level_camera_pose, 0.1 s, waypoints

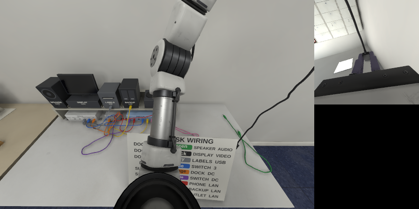R 393 -232 311, 99 -3 17, -17 0 99, 19. Base. Head 0 43. Camera 626, 0 68 73, 100 0 0
R598442328599497517483500599019 B500500500 E500500

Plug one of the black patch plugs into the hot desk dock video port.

R598442328599498517483500599000 B501500500 E496500
